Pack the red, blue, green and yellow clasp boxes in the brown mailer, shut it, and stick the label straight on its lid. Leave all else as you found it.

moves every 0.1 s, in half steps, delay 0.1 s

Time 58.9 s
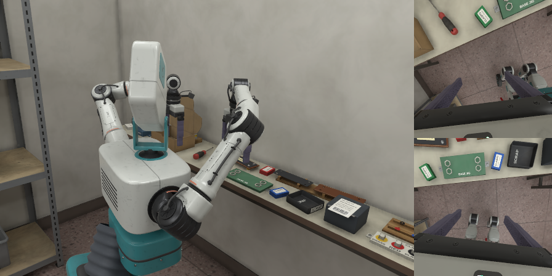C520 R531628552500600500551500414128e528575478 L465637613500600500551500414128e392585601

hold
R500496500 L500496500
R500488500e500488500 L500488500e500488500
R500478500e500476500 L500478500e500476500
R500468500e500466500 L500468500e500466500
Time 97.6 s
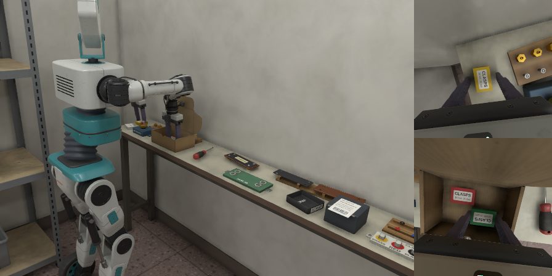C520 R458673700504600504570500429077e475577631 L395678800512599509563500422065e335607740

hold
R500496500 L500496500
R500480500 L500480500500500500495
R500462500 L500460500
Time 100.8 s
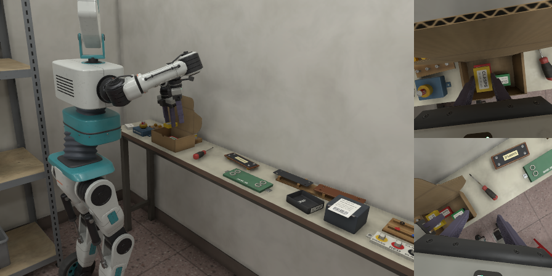C520 R471631672518598501508500400083e484548602 L452655718511599511570500429045e373603727

L513578512
L508564507
L503540503500500500514
L501518502
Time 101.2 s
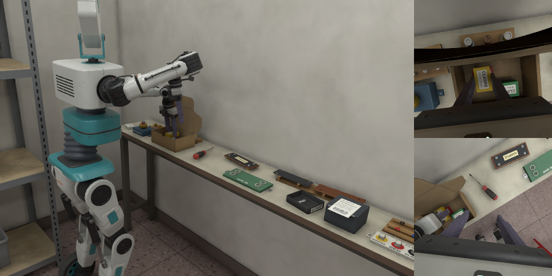C520 R471631672518598501508500400083e484548602 L454670720511599511570500429045e373609724

L500506500
hold
hold
hold
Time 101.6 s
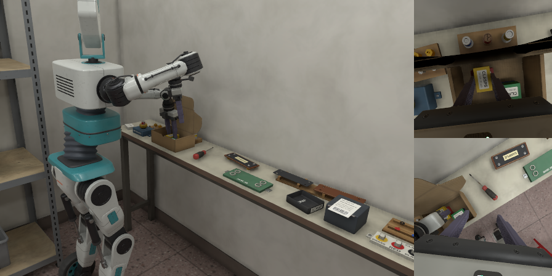C520 R471631672518598501508500400083e484548602 L455673720511599511570500429045e373610723

hold
hold
R502500501502502501500 L500496500
R509498505505504497500 L500476500e500484508
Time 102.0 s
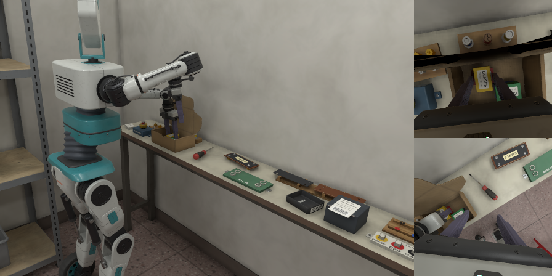C520 R471631672518598501508500400083e484548602 L455673720511599511570500429059e373610723

R517494513508508494496 L500454500501502498500
R525490520511514491500 L495432503501512496500
R532488526514520488487 L486418506499526496497
R540486533517524486500 L464412521498544493500
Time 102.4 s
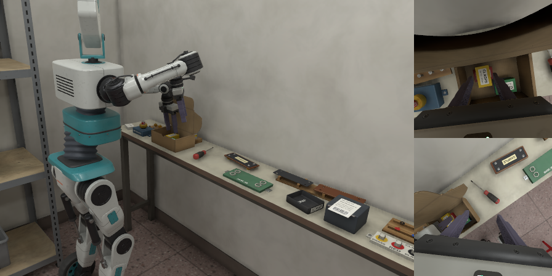C520 R475629675523597506500507400082e484548602 L454661721514598511565499424059e372606726

R547482539517528486475 L440414534497558491500
R546480541511534491500 L427418549495566490500
R542482542507538498485 L426426557494566492483
R536488540505538504500 L435440562492564491500
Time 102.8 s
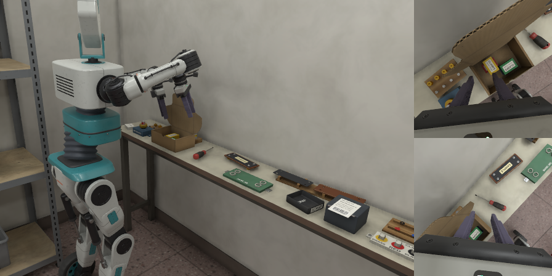C520 R485626684532594509478517404038e482547605 L441642729524597500527494404046e356600737

R531494537504536507496e485504543 L447452563493562489492
R524498537503536511500 L461466561493560488500
R519500533501534517500 L474480559494558486500
R512508529501530523500 L488492553495556484500
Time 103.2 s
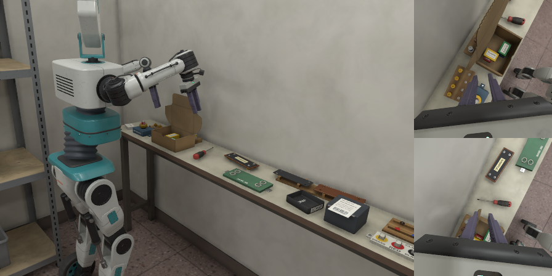C520 R491624692527596502450516415030e479548615 L430633742528594483480488403031e342595742

R507512525501526525500 L502498549496554480500
R504512520501522523500 L519504541495552474500
R501510517502518521500 L532510531497550470500
R500510513503514518500 L538510520499538470500
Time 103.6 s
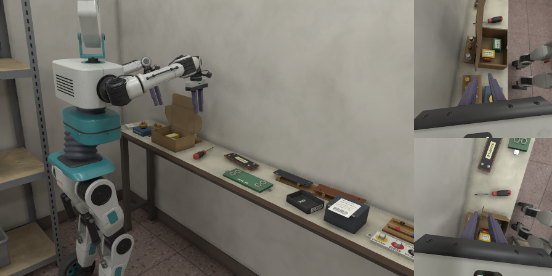C520 R493627697509600499433505426030e477555623 L432633752534588466442491419031e344594742

R500508508502508513500 L534508510499526475500
R501502504502504507500 L522504504500512485500
R499500502
R500500500500500500500 L499500502502500501500
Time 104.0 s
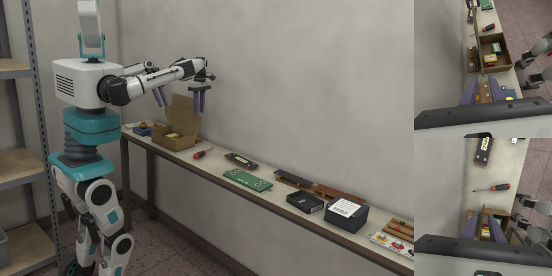C520 R493628699500600500429500430030e476558625 L438634754540582458429500430031e350595741

hold
hold
R500514500 L506512494
R500530500 L512526487
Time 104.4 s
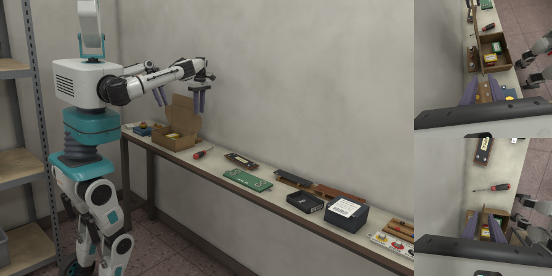C520 R493628699500600500429500430030e476559625 L438634754540582459429500430031e350595741

R501546498 L518538481
R501552498 L521542479
R500548500 L520538481
R500534500500500500470 L515530486500500500469
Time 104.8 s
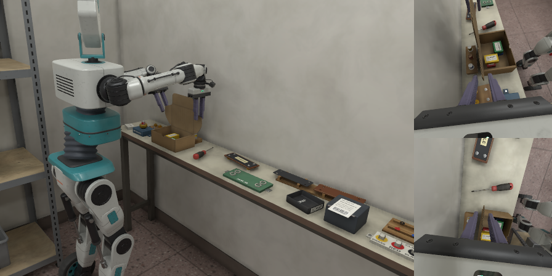C520 R492638698500600500429500430030e477563625 L442642750540582459429500430031e352599739

R500518500 L509516492
R500506500
hold
hold
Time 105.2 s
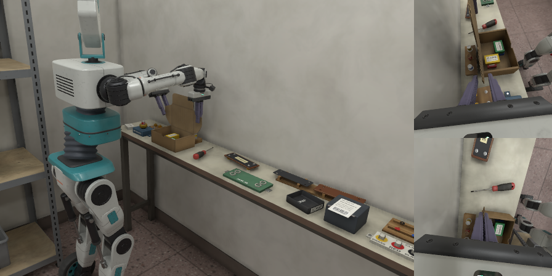C520 R493642698500600500429500430002e478565625 L444645748540582459429500430027e353601738

hold
R500500500500502500500 L498500499500498500500
R496500499500512500500 L495500496500488500500e470504508
R493500496500526500500 L492500493500474500500
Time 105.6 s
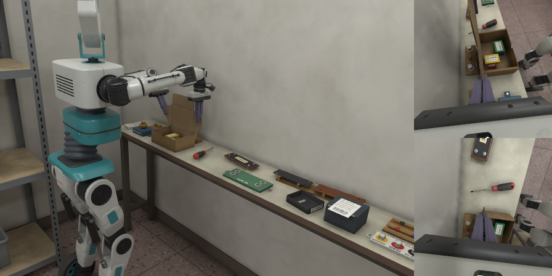C520 R492642698500600500428500431002e478565625 L443645748541582460430500429002e352601738

R490500493500542500500 L489500488500458500500
R486500492500552500500 L489500482500448500500
R482500490500558500500 L488500478500444500500
R481500492500560500500e502486494 L491500476498442501500
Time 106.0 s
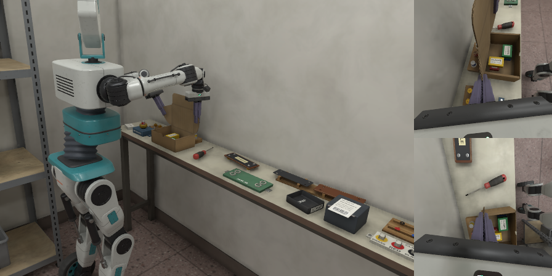C520 R490642697500600500409500458002e479564623 L441645745552582476457501410002e338605740

R481500494499560502500e499484498 L495500475498442501500
R482500497499560502500 L497500474498442501500
R482500499500560500500 L499500475498444501500
R481500501500558500500 L502500473498444501500
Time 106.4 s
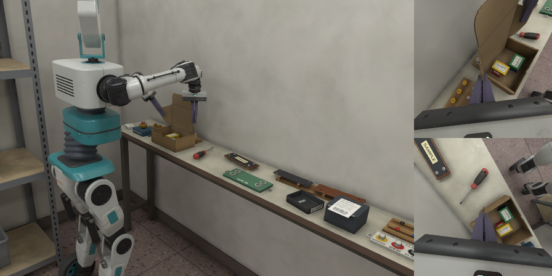C520 R486642696500600500400500502002e479561622 L440645740558582501500501400002e328607739

R482500505500558500500 L506500475498442501500
R481500507500560500500 L508500475500442500500
R480502504505558497500 L508504475503446497500
R479504502511554491500 L506508475507448490500
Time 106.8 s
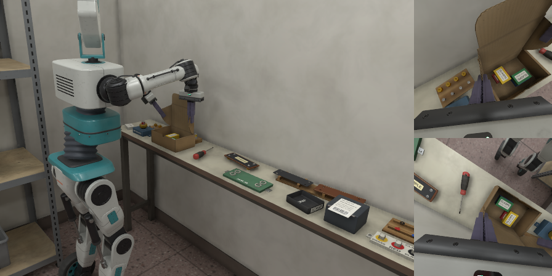C520 R482642697501600501410500544002e478559623 L441645735552581526543501410002e335612737

R476508497519548485500 L502514473512454483500
R477512493525540480500e502460471 L499518477516462476500
R478518489530528478500e497454474 L496522480521472471500
R479522485531518474500e498468479 L493526483524484468500
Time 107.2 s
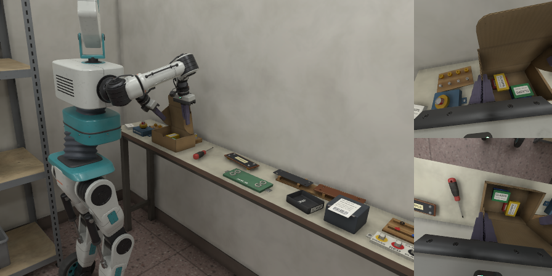C520 R477644696515598515429500571002e479552618 L441648730552568552570500429002e342621731

R481524482532510470500e504494487 L490528486529492467500
R482526482530504471500e510520495 L488530490530498469500
R486522490524502476500e515536500 L492524493524500476500
R491516495517502484522 L493520496518500482500
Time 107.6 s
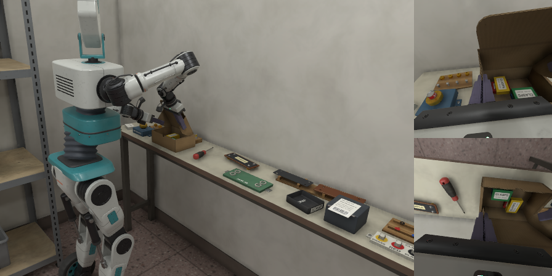C520 R472649692538585537433498574002e480550614 L439654726563540566573497432002e335630724

R496508499509500492500
L498506499502500499500
L500502500
hold
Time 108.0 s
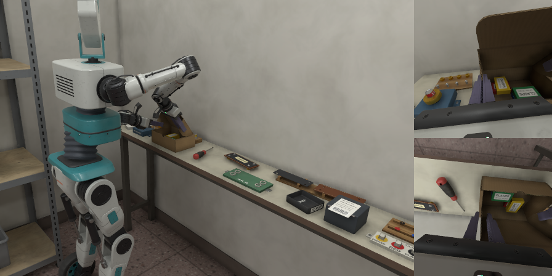C520 R472651692542580542433497574024e481554615 L439655726566532568573497432002e332632722

hold
R500498500
R492484493
R482468482
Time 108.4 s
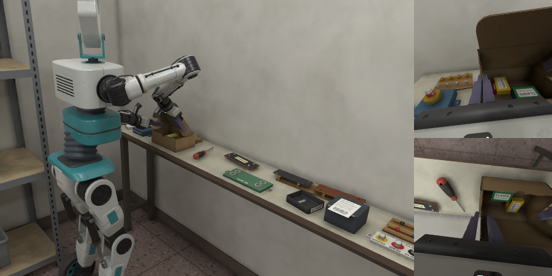C520 R471650692542581541433497574024e481554615 L439655726565532568573497432002e332632722

R475450473
R468438467498500501500e491452476
R460434467485490502500e482440478
R456436472470480503500e476440484
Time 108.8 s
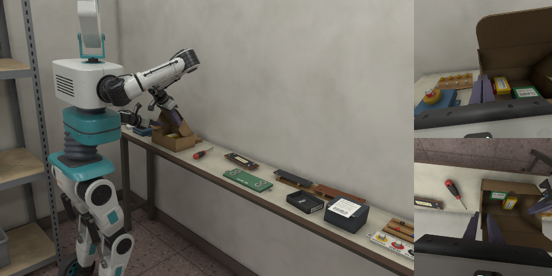C520 R465639686541582540432498573024e480547610 L439655726565532568573497432002e332632722

R453442484463472504500e471450498
R451446498461468505508
R455446511461464505500
R459446523463460505517
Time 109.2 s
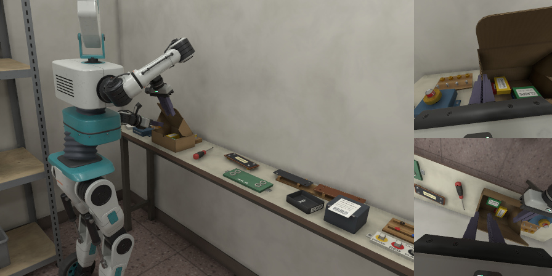C520 R455626683532591525418514556024e475536609 L439655726565532568573497432002e332632722

R469450534467454507500
R479454542471452506507
R490462547475448505500
R498468554479446506500
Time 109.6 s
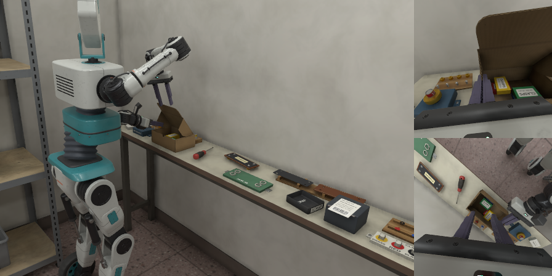C520 R449615691522597511404519520048e470535617 L439655726565532568573497432002e332632722

R507480559483444507500
R511492562485442508500
R512508562488440507500
R510518564491440508500
